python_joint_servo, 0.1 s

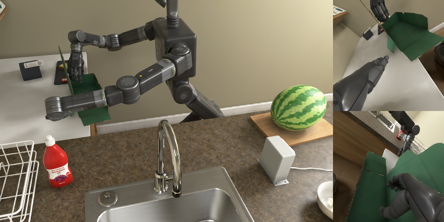R joints 68 23 -47 84 79 -85 -29, 529 -57 957, 0 -2 -100, 22 97 -2, 60, tips 15 9 124, 21 84 125, 4 84 125, -12 85 122, -27 87 109. L joints 85 34 -82 32 119 -80 -84, 620 319 891, 0 2 -100, -22 97 2, 30, tips 56 -104 75, 27 -143 97, 4 -153 102, -18 -145 97, -40 -123 85. Torso joints 271. Base. Camera 408 1412 1740, -20 -78 -59, -97 24 2
right.servo_j([1.185, 0.405, -0.823, 1.461, 1.372, -1.490, -0.511])
right.gripper.move(0.060)
right.move_thumb(0.015, 0.009, 0.124)
right.move_index(0.021, 0.084, 0.125)
right.move_middle(0.004, 0.084, 0.125)
right.move_ring(-0.012, 0.085, 0.122)
right.move_little(-0.027, 0.087, 0.109)
left.servo_j([1.486, 0.589, -1.428, 0.558, 2.076, -1.397, -1.461])
left.gripper.move(0.030)
left.move_thumb(0.056, -0.104, 0.075)
left.move_index(0.027, -0.143, 0.097)
left.move_middle(0.004, -0.153, 0.102)
left.move_ring(-0.018, -0.145, 0.097)
left.move_little(-0.040, -0.123, 0.085)
torso.move(0.271)
base.move(0.000, 0.000, 0.000)

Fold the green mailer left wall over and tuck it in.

right.move_thumb(0.015, 0.010, 0.124)
right.move_index(0.021, 0.085, 0.125)
right.move_middle(0.004, 0.085, 0.125)
right.move_little(-0.028, 0.086, 0.109)
left.servo_j([1.487, 0.588, -1.428, 0.557, 2.075, -1.397, -1.461])
left.move_thumb(0.056, -0.103, 0.074)
left.move_index(0.026, -0.143, 0.097)
base.move(0.004, -0.002, 0.000)
